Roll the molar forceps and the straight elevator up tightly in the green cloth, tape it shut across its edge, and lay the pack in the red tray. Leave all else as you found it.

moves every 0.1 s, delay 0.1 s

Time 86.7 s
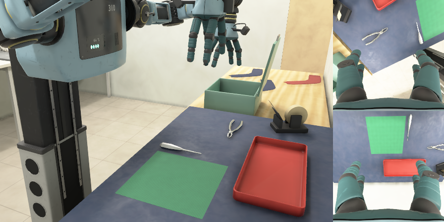C520 R524530432500600500542500591112t519434631i519566631m481566631r481434631e474486376 L551555517495599491417490445112t519566631i519434631m481434631r481566631e505515578

L514526498498528497500e507501496
L514526500499528497500e507501496
L515526502500527496500e506500497
L514526505500527496500e507499496
L514525507501526496500e505499498
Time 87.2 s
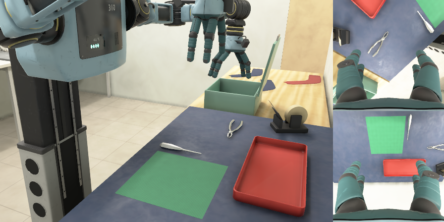C520 R524530432500600500542500591112t519434631i519566631m481566631r481434631e474486376 L558565516495599491402493480112t519566631i519434631m481434631r481566631e507515576

L513524510501525496500e505498498
L512523511502524496500e505497498
L511521513503523497500e504497498
Re500499500 L509520514503521497500e503496498
L509518514503519497500e503498499
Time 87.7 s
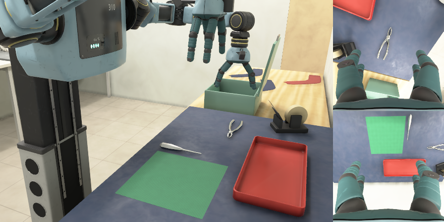C520 R524530433500600500542500591112t519434631i519566631m481566631r481434631e474485376 L564575521497600494401498515112t519566631i519434631m481434631r481566631e509514575

L507515513503517497500e503498499
L506513513503515498500e502498499
Re500499501 L505511512503512498500e502497499
L504509510502510498500
L503506507502507499500
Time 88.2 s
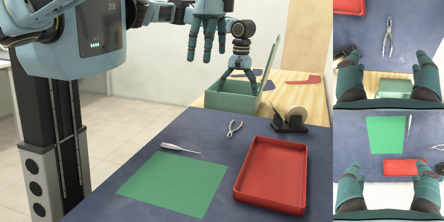C520 R524530432500600500542500591112t519434631i519566631m481566631r481434631e473485376 L567581526499600499407500536112t519566631i519434631m481434631r481566631e509513575

L501503505501505499500
hold
hold
hold
hold
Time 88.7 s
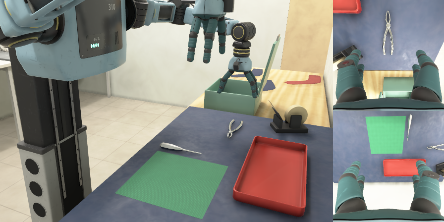C520 R524530432500600500542500591112t519434631i519566631m481566631r481434631e473485376 L568582528500600500409500541112t519566631i519434631m481434631r481566631e509513575

hold
hold
L497498500
hold
hold
L498499499
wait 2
R491510490500492500500t500509500i500491500m500491500r500509500 L498511500t500490500i500510500m500510500r500490500
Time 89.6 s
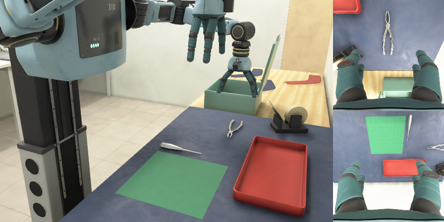C520 R524530432500600500542500591112t519434631i519566631m481566631r481434631e473485376 L568582528500600500409500541112t519566631i519434631m481434631r481566631e509513576

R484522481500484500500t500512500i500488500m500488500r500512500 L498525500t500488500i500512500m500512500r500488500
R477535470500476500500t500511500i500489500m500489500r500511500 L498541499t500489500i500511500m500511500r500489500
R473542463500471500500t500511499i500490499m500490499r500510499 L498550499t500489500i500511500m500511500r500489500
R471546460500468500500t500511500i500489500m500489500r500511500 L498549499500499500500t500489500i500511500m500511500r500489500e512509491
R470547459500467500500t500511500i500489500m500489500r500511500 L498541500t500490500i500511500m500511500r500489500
